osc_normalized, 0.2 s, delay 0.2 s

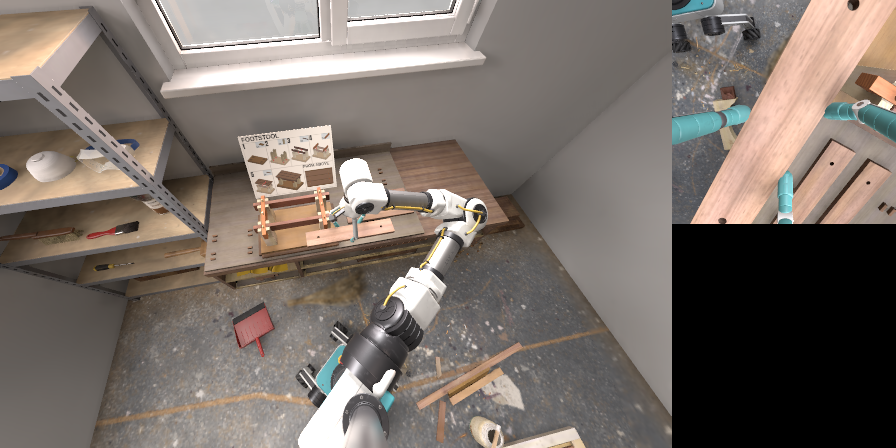R 358 -399 206, 0 0 -100, 77 -63 0, 77, tips 0 -41 199, 40 24 200, -40 25 199. Base. Head -50 60. Camera 140 -61 949, 32 -38 -87, -77 -64 0

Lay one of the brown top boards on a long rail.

[0.028, 0.018, 0.021, 0.002, -0.011, 0.005, 0.29, 0.000, 0.000, 0.000, 0.000, 0.000, 0.000, 0.000, 0.000, 0.000, 0.000, 0.000, 0.000, 0.000, 0.000]
